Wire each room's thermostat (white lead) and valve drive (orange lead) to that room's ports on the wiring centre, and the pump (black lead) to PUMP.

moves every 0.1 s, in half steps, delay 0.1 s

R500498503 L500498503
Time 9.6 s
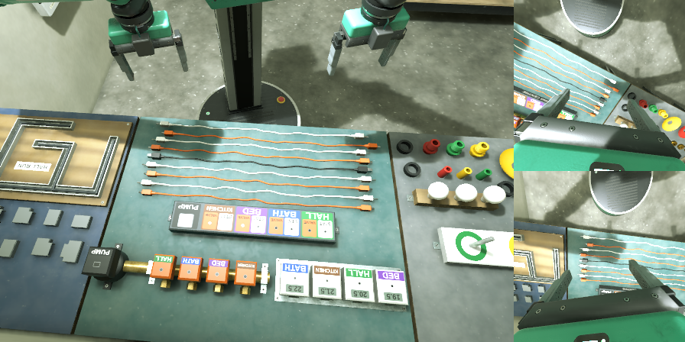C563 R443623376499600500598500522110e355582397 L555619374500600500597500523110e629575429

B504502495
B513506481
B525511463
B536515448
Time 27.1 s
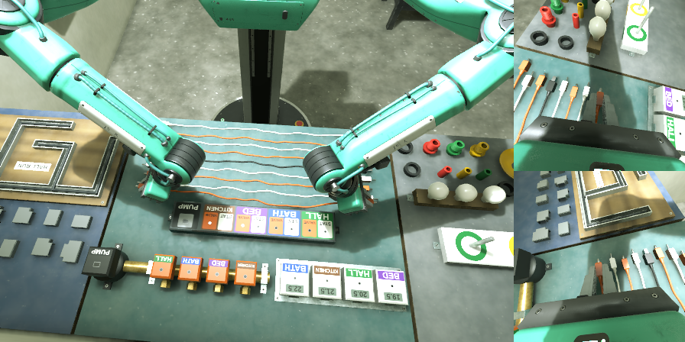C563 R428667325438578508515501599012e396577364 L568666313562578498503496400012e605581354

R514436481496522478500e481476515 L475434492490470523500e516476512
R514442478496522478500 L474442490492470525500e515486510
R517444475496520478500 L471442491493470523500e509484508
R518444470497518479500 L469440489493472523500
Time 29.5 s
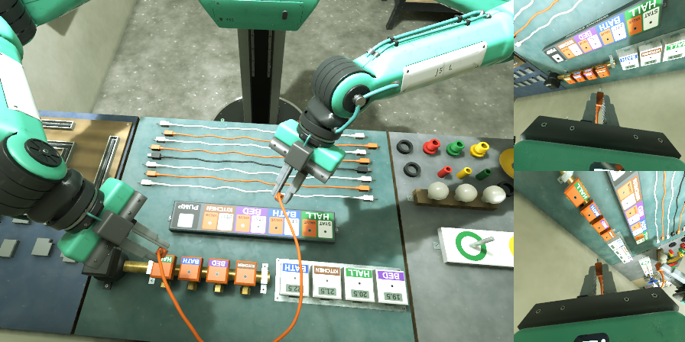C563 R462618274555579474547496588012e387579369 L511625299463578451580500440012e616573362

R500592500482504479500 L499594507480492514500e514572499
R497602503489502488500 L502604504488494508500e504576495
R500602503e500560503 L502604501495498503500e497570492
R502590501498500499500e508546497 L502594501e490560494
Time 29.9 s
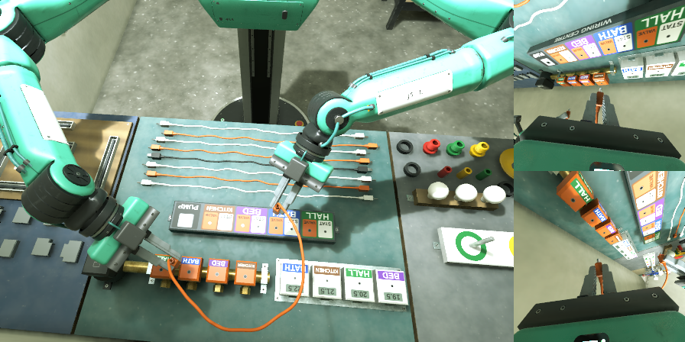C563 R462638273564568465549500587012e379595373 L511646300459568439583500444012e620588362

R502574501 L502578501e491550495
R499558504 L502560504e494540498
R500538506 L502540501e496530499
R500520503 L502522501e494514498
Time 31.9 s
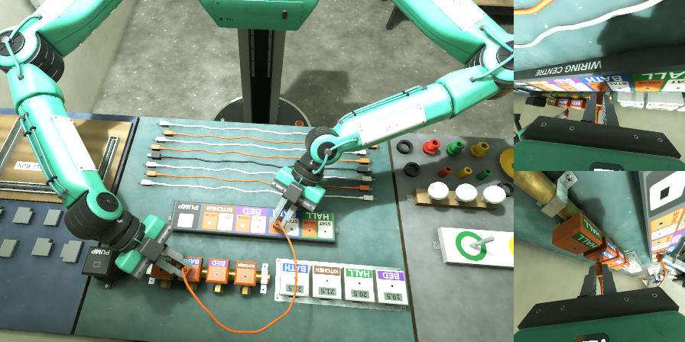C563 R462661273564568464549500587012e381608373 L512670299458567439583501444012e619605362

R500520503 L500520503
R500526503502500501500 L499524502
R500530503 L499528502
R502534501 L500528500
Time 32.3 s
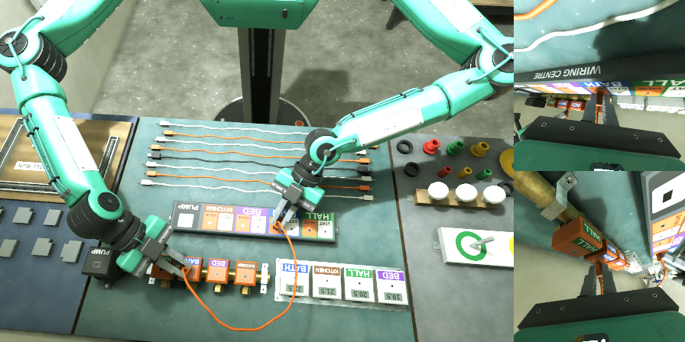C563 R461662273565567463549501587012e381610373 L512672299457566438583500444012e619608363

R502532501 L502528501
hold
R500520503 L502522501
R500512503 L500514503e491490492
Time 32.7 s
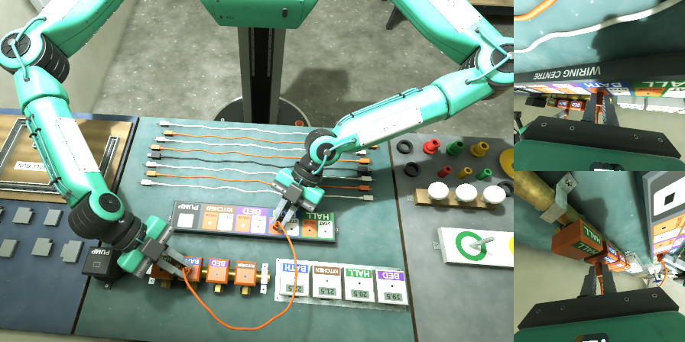C563 R461663273565567463549501587012e382611373 L512672299457565437583500444012e619609363

R500506503 L500506503
R500498503 L500500503
R500496503 L500498503
R500494503 L500494503
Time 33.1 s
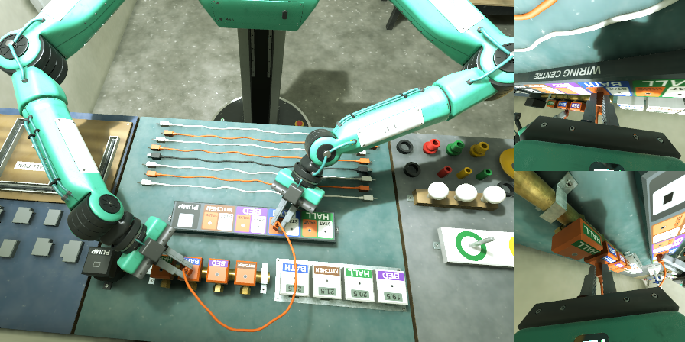C563 R462663273564568464549500587012e382610373 L512672299457567439583501444012e619607362

hold
hold
hold
hold
L500496503
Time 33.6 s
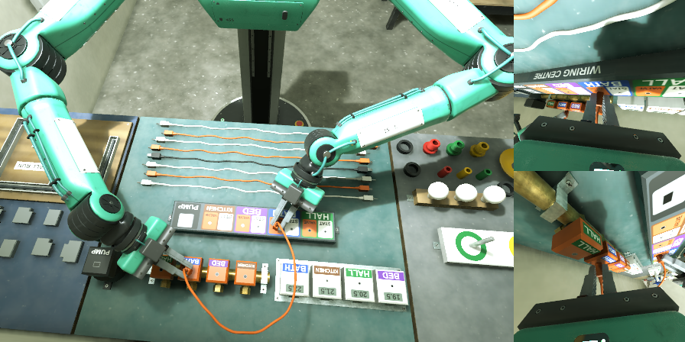C563 R462663273564568465549500587012e381609373 L512672299458567439583501444012e619606362

hold
hold
hold
R500494503500500500510 L500498503500500500510
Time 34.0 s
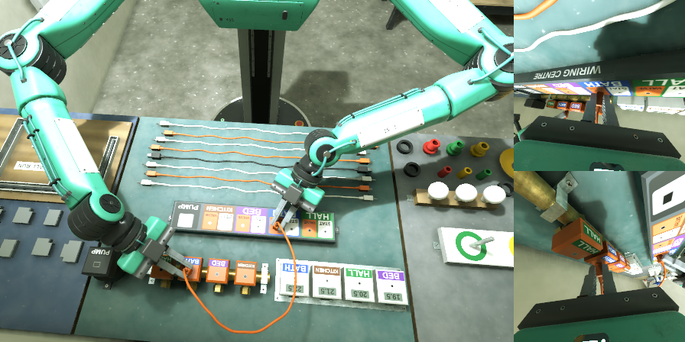C563 R462663273564568465549500587012e382609373 L512672299458567439583501444012e619606362

hold
hold
hold
R500500503 L502498504
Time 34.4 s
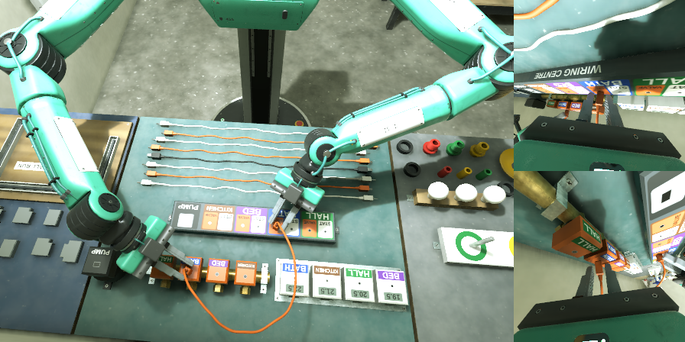C563 R462663273564568465549500587022e382609373 L512672299458567439583501444022e619606362

R491488508 L506488511
R480476514 L513476519
R465458525502500504500 L523462531501502496500
R456446533504498511500 L530452542504506490500
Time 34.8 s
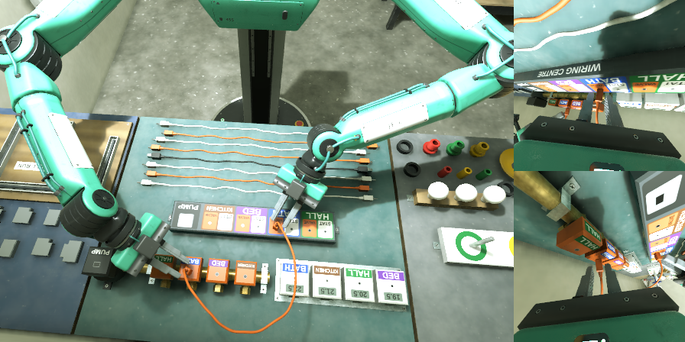C563 R459660275563569465549500587022e379608374 L514669302458567439583501444022e621605363

R460444534506496521500 L534452540509510481500
R470452535509494529500 L532458533512514474500
R478460534509492532500 L530462521515516468500
R483464535511492533497e511438491 L528464516516518466497e485420493
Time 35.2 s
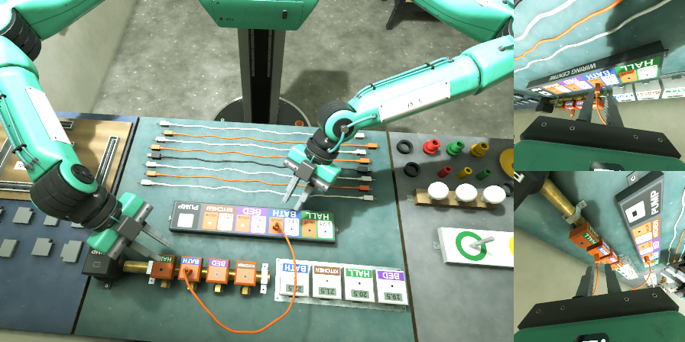C563 R451649282552580470546503589022e374598377 L521659309464577447577493437022e626593366

R483470538511492533500e514440491 L528466514516518469500e480430493
R483472544510492535500 L529464512516518469500
R482484551510492535500 L531464513515518468500
R482490551510492535500 L532462512515518468500
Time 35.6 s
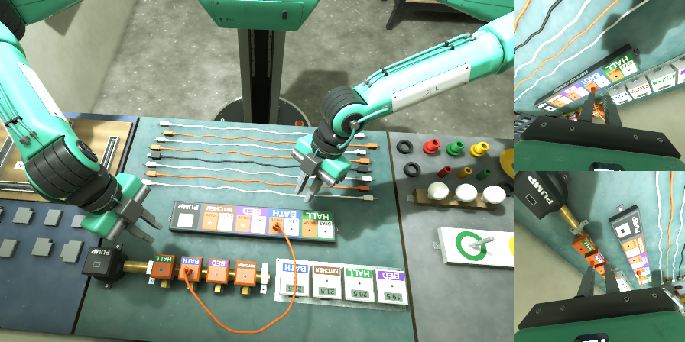C563 R447643290533592479539507592019e375585377 L527652312477589461565484426019e623578365

R481498552511494533500 L535466512515516468500
R481502552511494533500 L538472512515516468500
R481506552511492536500e518470492 L544484514515516468500
R481510552510492535500e523468488 L548496515515516468500
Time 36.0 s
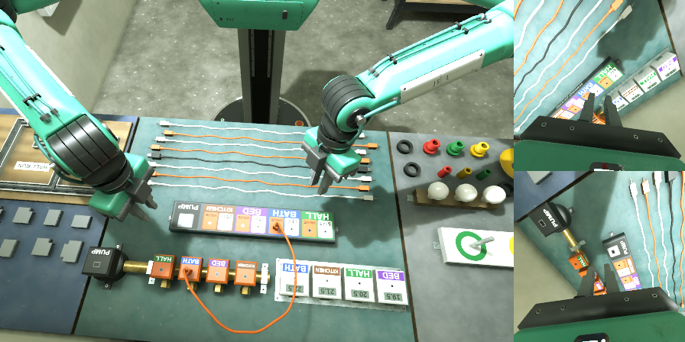C563 R443644301510599487533509594019e376578377 L534646314495596473551479417019e620569365

R484516549511492533500e520480489 L549508514515518468500
R482522548511494533500e524488484 L546518514515518468500
R483526544511494533500e530488481 L544524514515516468500
R482528542510492535500 L542526513515516468500
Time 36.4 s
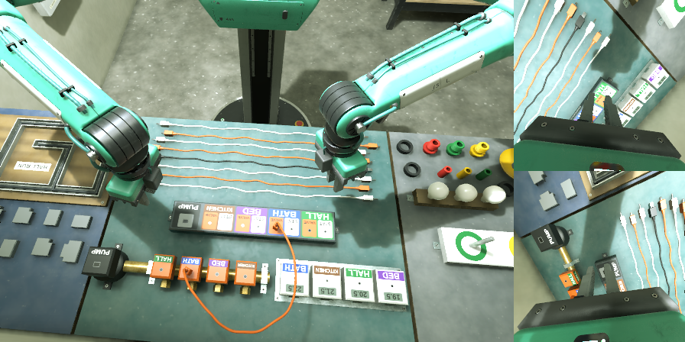C563 R439648311486599494525509596019e379573375 L544648317515597483535479409019e617566364

R482526542510492535500 L542526513515518468500
R483526541510494535500 L542526513515518468500e465498480
R483526541511494533500 L540528511515516468500
R483528541511492533500 L539526510515516468500
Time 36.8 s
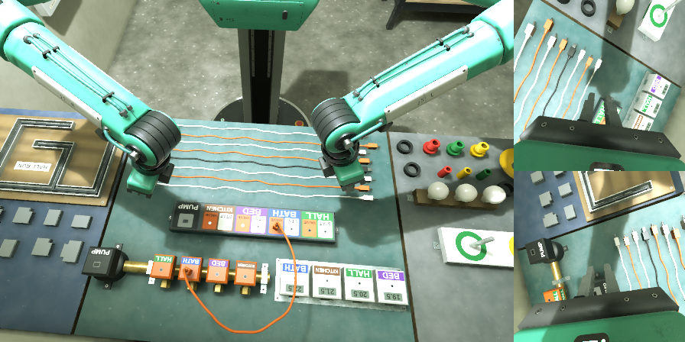C563 R435654320459591501517507598019e387571370 L554655319538592491516484403019e610565360

R484528539510492535500 L538528512515518468500
R484528537510494535500 L537530509515518468500
R485532535511494533500 L536534507515516468500e470534477
R487540534509492532500 L530538508513516469500e471548475
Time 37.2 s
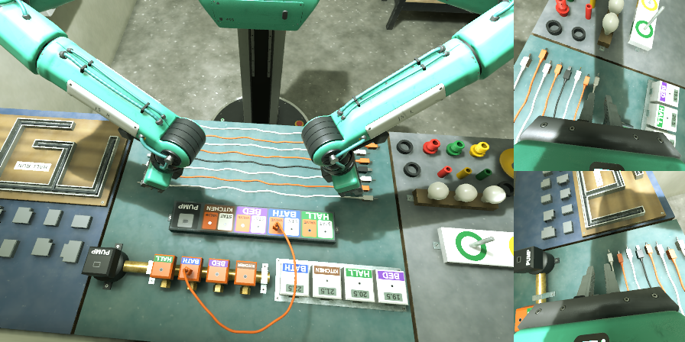C563 R432660327440580504511504599019e393572367 L561661320556583495503492400019e605567357

R491550529507494525500 L526546507511514475500
R492556525506496518500 L520552507507510482500
R493548518502498510500e527532484 L513544506
R496532510 L507530504
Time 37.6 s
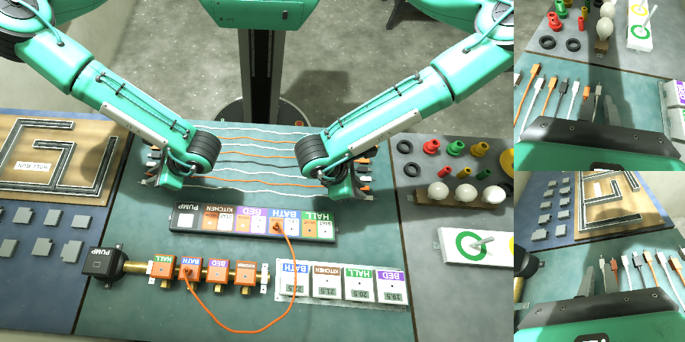C563 R430671332427568505507500600019e401578362 L567671321568573495493500400019e600576353

R499516507500500500500 L505514504500500500500
R500508506 L502506504
hold
L499500502
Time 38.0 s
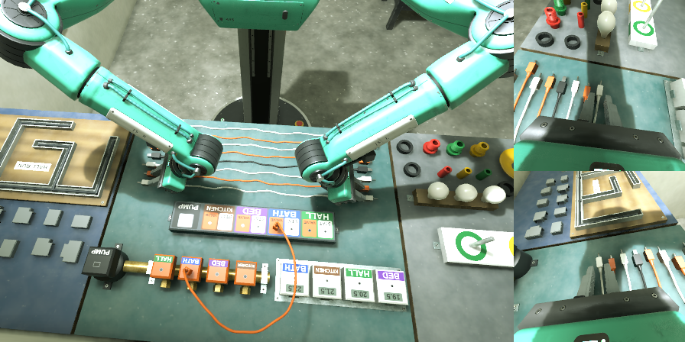C563 R430675333427568505507500600019e403581361 L568674322568573495493500400019e600579352

hold
hold
R492504501 L507502501
R483510501500502500500 L517508499
R473520503 L524518497500502500500e522524506
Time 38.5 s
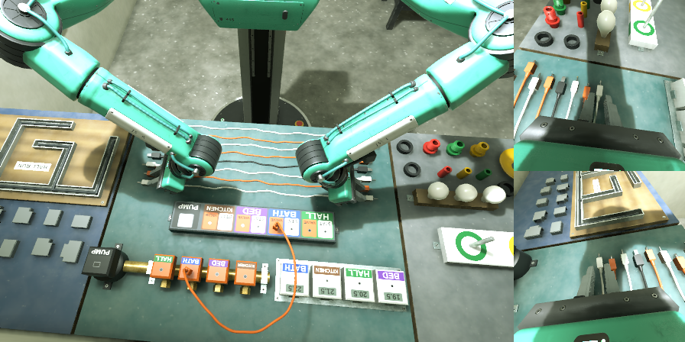C563 R429676333427568505507500600019e402581361 L568675321568573495493500400019e600579352

R470526503 L525526498e526536507
R476526503 L523524501e522536506
R487520502 L516518500e509518502
R493512502 L507510501e498508499
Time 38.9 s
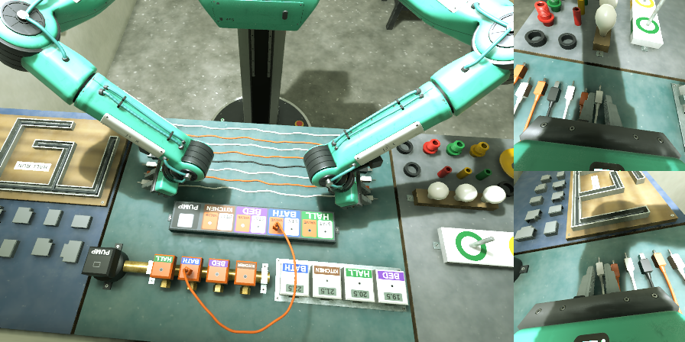C563 R424681333427568506508499600019e400584362 L573680321568573495493500400019e605584354

R495506503 L502504501e498506499
hold
hold
hold
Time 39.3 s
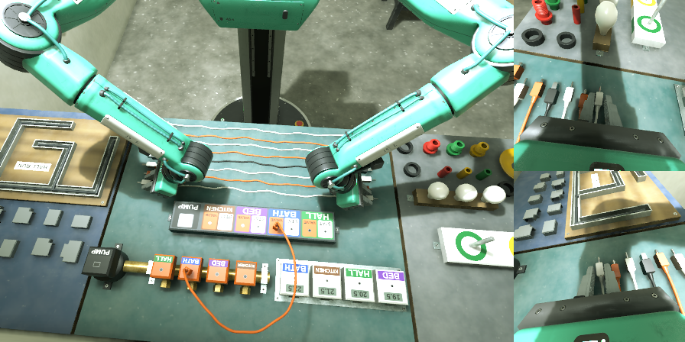C563 R423682333427568506507500600019e399585362 L574681321568573495492500400019e605585354

R497502503500500500481 L499498502499500502481
hold
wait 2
R499496502 L499494502
R500486503 L496484502
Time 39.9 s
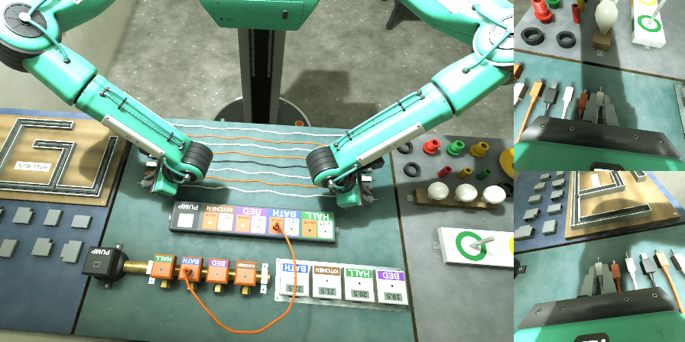C563 R423682333427568506507500600012e399585362 L574681321567574494492499400012e606585354

R506464502498502499500 L493468502500498500500
R513440501497504497500 L490450502500498503500
R521420497495510493500 L486432501499494507500
R529406494492516488500e488448514 L483420496498490514500e517458514
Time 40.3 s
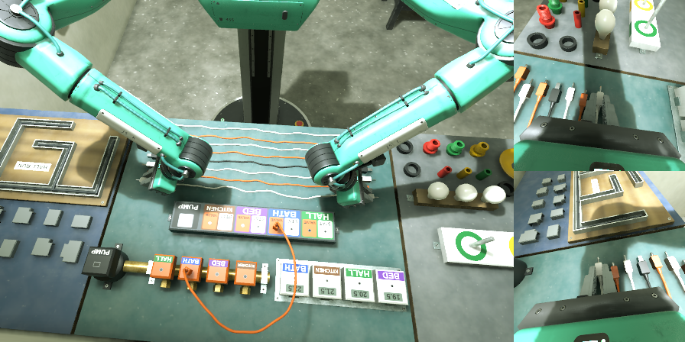C563 R425675333428569506509501600012e398581363 L573676321567574495493499400012e607582355

R535406488489522482500e486450517 L478418489498486517500
R541416483487526478500e491460513 L476424482499484520500
R543428481487526475500 L474434478499482520500
R544434480487526475500 L474438472499482520500
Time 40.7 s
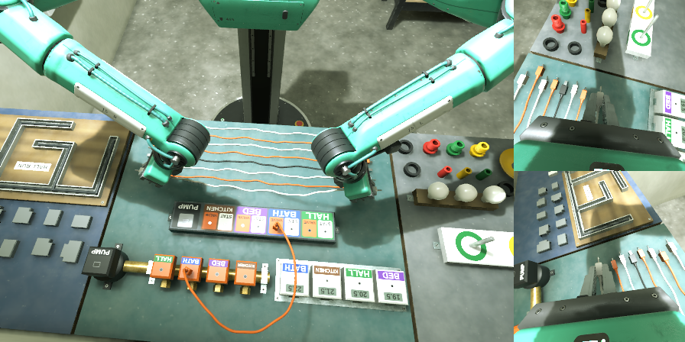C563 R432657330438577510524506597012e395571366 L568659318558582500503498400012e611574358

R544436480488528474500 L474444472499484520500
R547436480488528474500 L472444471497486519500
R545434481488526474500e499480507 L472442471498486517500
R545434481488524474500 L471442469498488517500
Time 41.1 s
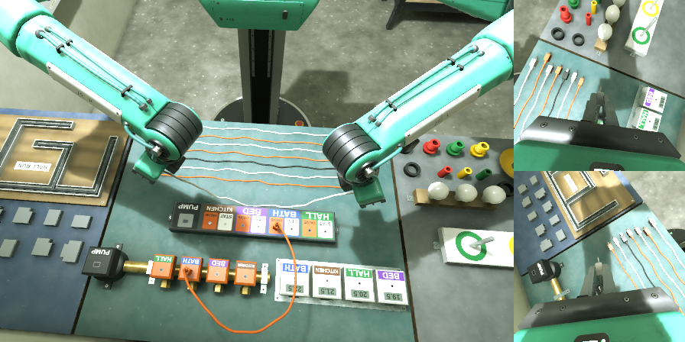C563 R441643325456589514544508589012e393566368 L563647312545589505515498401012e612571360

R545434481487524473500 L471442469498488517500e483482496
R548432481488524471500 L471440469498490517500
R550430480488524471500 L469436468500490518500
R552430479487522473500 L468436467499492520500
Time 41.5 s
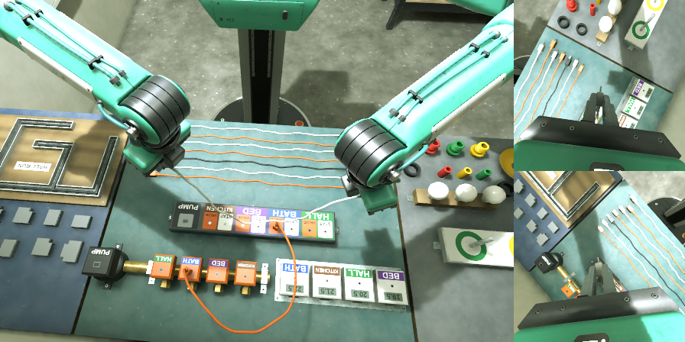C563 R453627320479597511562504578012e391561371 L556633304531595508524501403012e609566359

R562436477485522471500e506486502 L466434465497492521500
R573448476484520470500e514488496 L463434463496494523500
R585462473482520471500e522496490 L457440458493494526500
R592478471480518472500e527504484 L448450450492496530500
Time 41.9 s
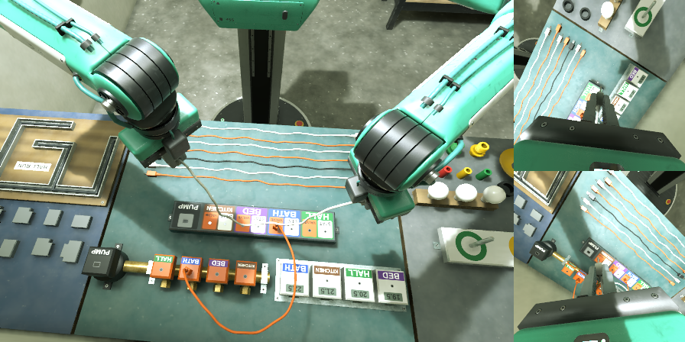C563 R465616315498600504573499568012e392559371 L550622297517598509529503404012e606564359

R596490469478516473500e530508481 L442464447491496532500
R597494471476514476500e534508479 L438476446488498535500
R595496474474512478500e536508481 L440486447487498536500
R589496477475510481500e539502483 L444492451486498538500
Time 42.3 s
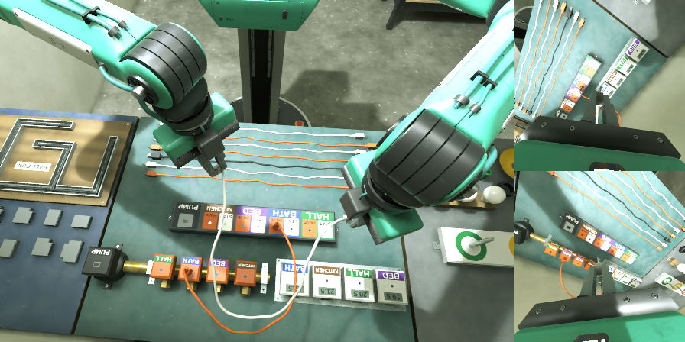C563 R487613308518597485581494558012e400559367 L536613284491600502531504405012e600567355

R582498479475510483500 L449494455484498537500
R580498482474510488500 L453498459484498537500
R577500482475510489500 L458508463484496537500
R571500482475510489500 L465522470484496537500e517548496
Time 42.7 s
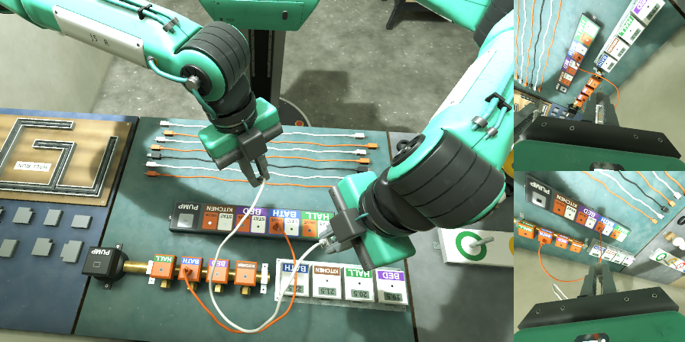C563 R503613303526591468584495554012e407558365 L527613275468594492531503405012e600572354

R564512484474510490500 L476538479484496537500e528554501
R559530487474510490500 L488550489484496537500
R543556493475508492500 L498564499485496535500
R521580497477508493500e522534484 L503576503487496531500
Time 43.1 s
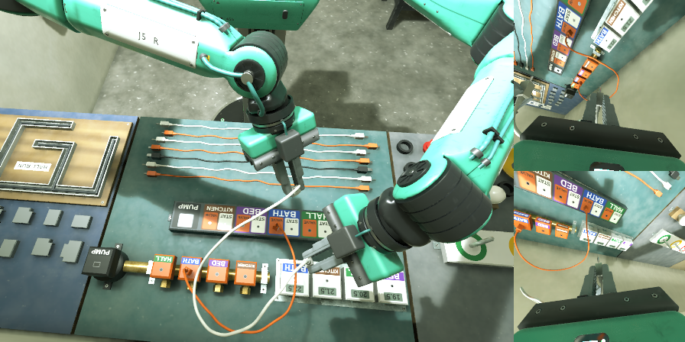C563 R517616299529582451588498548012e416558362 L521620270445581481534501406012e607583355

R506598502481508494500e514544483 L502584504489498525500
R499606504490506496500e511558481 L499588504493498515500
R496606502e510568479 L497588503496500507500
R496606502498500499500e507572482 L497590503
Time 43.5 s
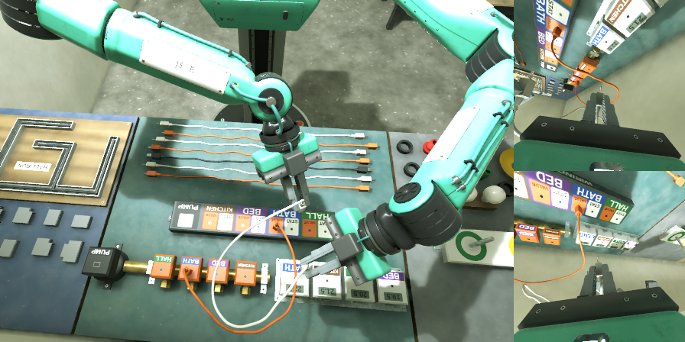C563 R521638299529574439590500543012e420570358 L522640270432568474536500407012e615601359

R497600503e510570485 L497584503500500500500
R497588503e509560489 L497572503
R497568503 L499556502
R497550503 L499542502e487520497
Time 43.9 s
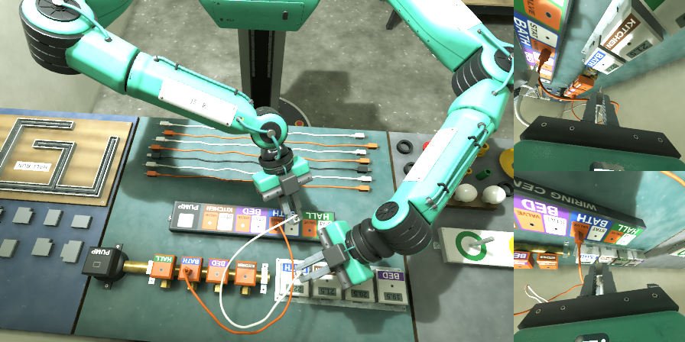C563 R520657299530573439590500544012e421580356 L522656270431568474535500406012e614608360

R497532503 L497524503
R497516503 L499514504
R497506503
L499500502
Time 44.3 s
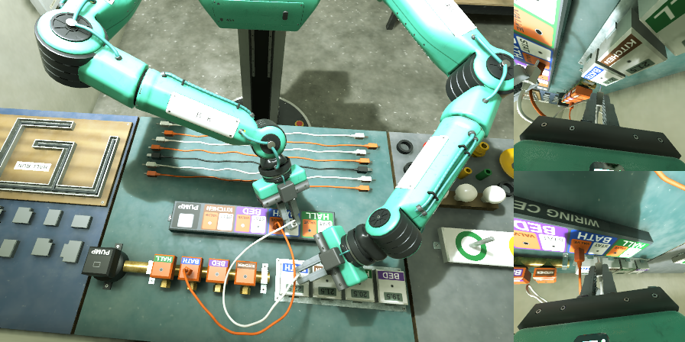C563 R520665299530573439590500544012e422586355 L522663270431568474535500406012e613611360

R499498502
hold
hold
hold
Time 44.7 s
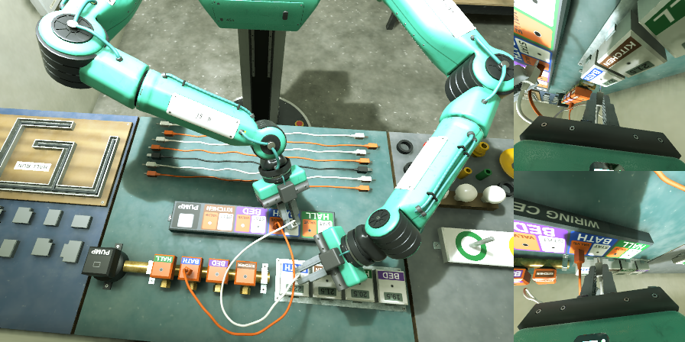C563 R520666299530573439590500544012e422586355 L522663270431568474535500406012e613611360

hold
L497496503
R496498502
L497496503
hold
